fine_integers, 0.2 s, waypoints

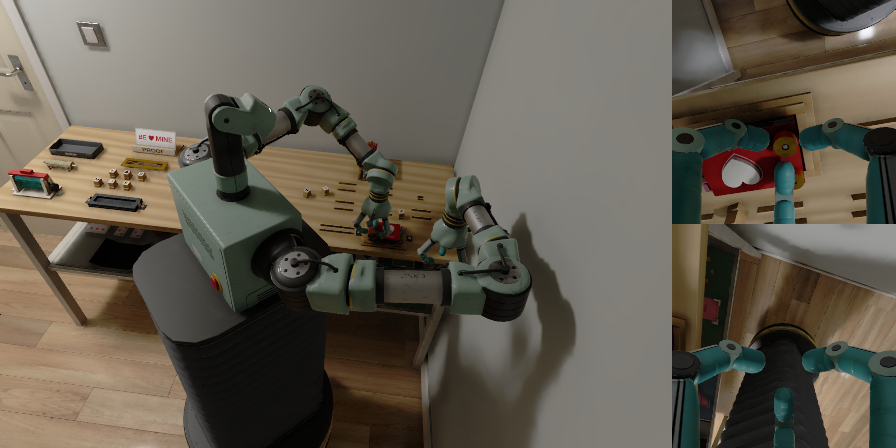R 470 -255 165, 0 0 -100, -84 -54 0, 36, tips 0 -26 133, 23 13 133, -22 13 133. L 491 23 38, -1 0 -100, -90 43 0, 29, tips 0 23 133, 19 -11 133, -20 -11 133. Base. Camera -231 -637 990, 47 55 -69, 79 -61 5
46999,-25523,16546,-27548,15071,59,3607,0,-2630,13295,2256,1297,13311,-2217,1316,13305,49108,2294,3804,16737,-26516,-26,2932,0,2300,13293,1931,-1141,13292,-1969,-1098,13326,0,0,0

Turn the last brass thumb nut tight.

46997,-25533,16542,-27559,15076,48,3585,0,-2644,13296,2264,1304,13303,-2147,1283,13303,49080,2367,6656,19383,-24642,-40,3027,0,2309,13239,1994,-1192,13291,-1965,-1106,13231,4,1,-1
